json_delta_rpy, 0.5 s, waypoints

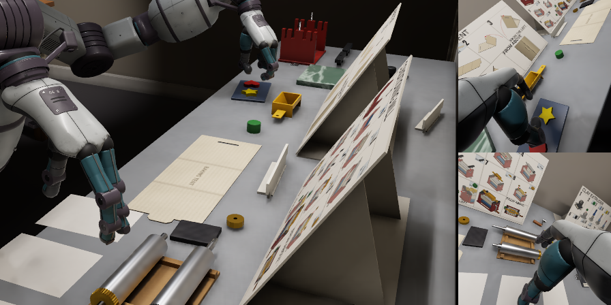R 653 97 915, 0 0 -100, 100 0 0, 119, tips 21 -14 152, 30 130 154, 6 130 155. L 339 874 855, 0 0 -100, -98 21 0, 28, tips 24 -25 134, 25 -92 135, 8 -54 93. Camera 1214 -277 1299, -58 70 -42, 76 65 4

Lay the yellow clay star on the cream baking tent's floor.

{"right": {"position": {"x": 0.1, "y": 0.0, "z": 0.0}}, "left": {"position": {"x": -7.2, "y": 6.2, "z": 0.5}, "rotation": {"roll": 0.5, "pitch": -0.2, "yaw": 24.5}, "grip": 0.24, "thumb": {"thumb_x": 0.0, "thumb_y": 0.1, "thumb_z": -0.1}, "index": {"index_x": 0.0, "index_y": -0.5, "index_z": 0.2}, "middle": {"middle_x": 0.0, "middle_y": 0.0, "middle_z": -0.7}}}
